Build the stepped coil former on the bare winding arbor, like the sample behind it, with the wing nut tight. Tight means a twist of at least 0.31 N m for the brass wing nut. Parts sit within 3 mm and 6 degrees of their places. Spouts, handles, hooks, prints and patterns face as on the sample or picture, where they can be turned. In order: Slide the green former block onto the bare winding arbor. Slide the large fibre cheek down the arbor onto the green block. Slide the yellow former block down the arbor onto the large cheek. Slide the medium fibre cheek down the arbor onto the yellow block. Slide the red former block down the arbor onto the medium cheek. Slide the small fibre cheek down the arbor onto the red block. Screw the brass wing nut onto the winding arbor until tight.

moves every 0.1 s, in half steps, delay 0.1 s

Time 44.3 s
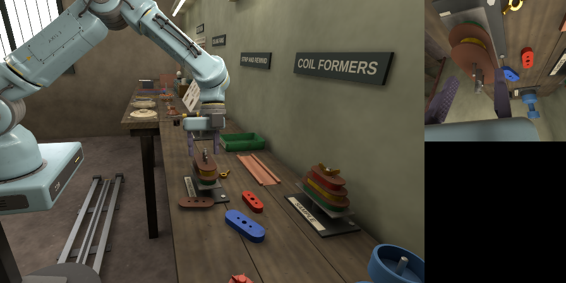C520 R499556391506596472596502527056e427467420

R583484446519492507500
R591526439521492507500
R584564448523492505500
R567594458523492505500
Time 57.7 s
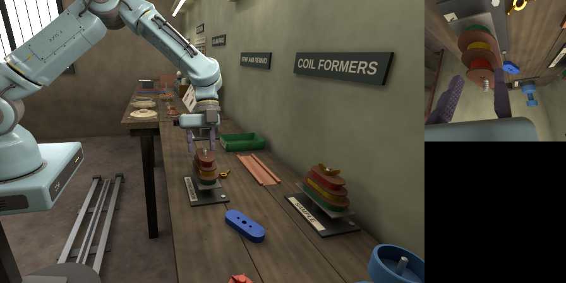C520 R496559394510591460597501526048e424468429

R505454503501488506500
R510440511506476511480
R524446527509460519500
R535470537511446525500
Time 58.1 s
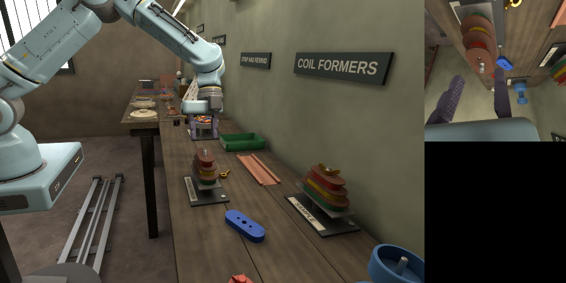C520 R499548397508593465590508543038e422464424

R538502541513438524500
R531530536515436522500
R522550527515436520500
R512560516515434518500
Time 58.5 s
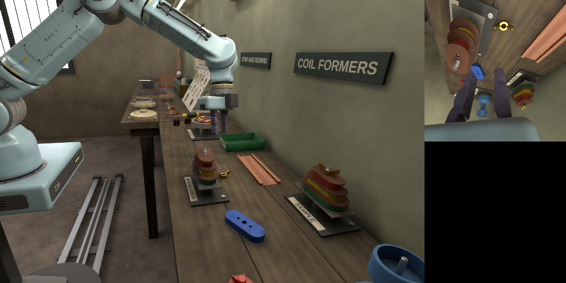C520 R505553405505598479558515580028e429468416

R505562509516434516500
R501564506516434514500
R499568504518434512500
R499566504515440508500
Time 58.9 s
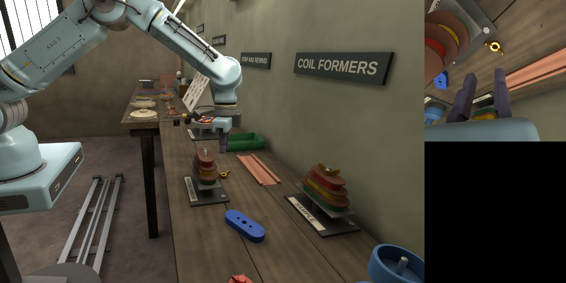C520 R506565406502600491518509598028e433472409

R500554502513454504500
R498540502508468503500
R500524500506482501500
R500512500502492502500
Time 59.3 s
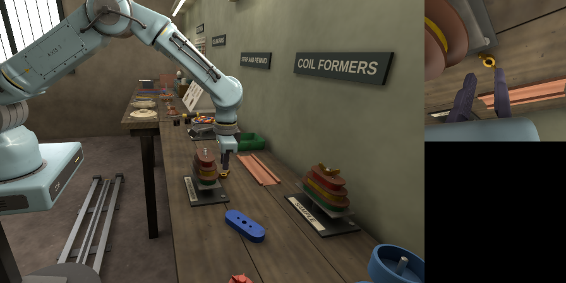C520 R506576407499600500486500599028e439478400

R500504500
R500502500500500500500
R500500500
hold
R500508500
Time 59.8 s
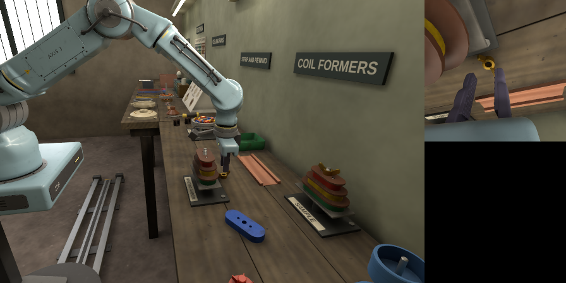C520 R506577407499600501484499599028e439478400

R500530500
R500542500
R500534500
R500518500500500498472
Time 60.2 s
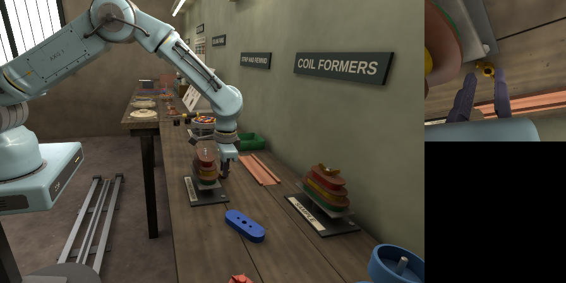C520 R506582407499600501485499599028e441481400

hold
hold
hold
hold
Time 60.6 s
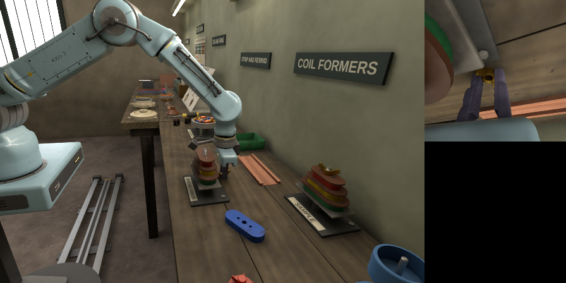C520 R506584407500600501485499599018e442482400

hold
R500492498
R500476498
R497456496500490500500
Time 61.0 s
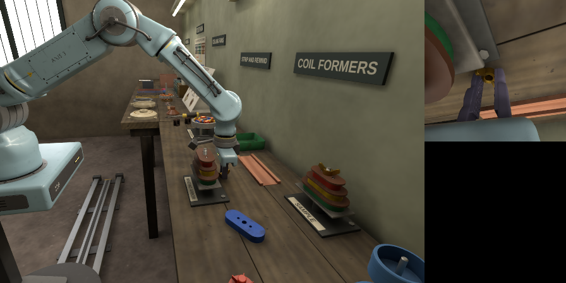C520 R506583407500600501484499599017e441481400

R493434493500468500500
R486420486500448500500
R481420478500436500500
R478428473500432502500
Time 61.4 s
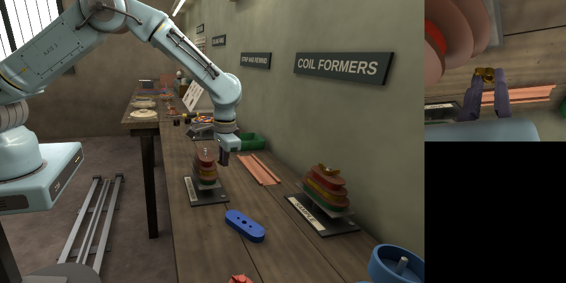C520 R504568405500600501458499591017e434471395

R476434469500432502500
R471442466500432500500
R464448459500432500500
R461462455500440500500
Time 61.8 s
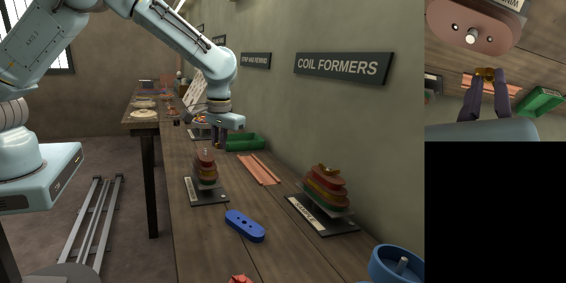C520 R498555397500600501418499558017e426462386

R466484458500454500500
R473500467500468500500
R483506480500482500500
R490504489500492500500
